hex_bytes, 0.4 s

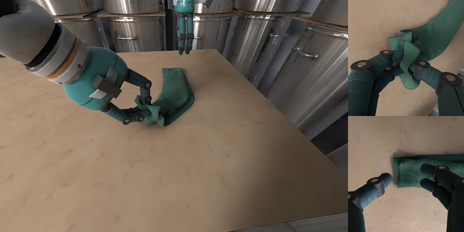R 29 144 484, 1 100 -1, 17 -1 -99, 40, tips 0 -29 145, 12 28 146, -12 28 147. L -67 188 215, 38 83 41, 58 -56 60, 0, tips 0 8 145, 12 -6 145, -12 -5 146. Base. Head -42 45. Camera 1036, 0 71 71, 100 0 0

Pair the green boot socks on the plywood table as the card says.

800800800800800800B048008008008008008008008008008027308138277FF802FFF800800800800800800800800800800800800800800
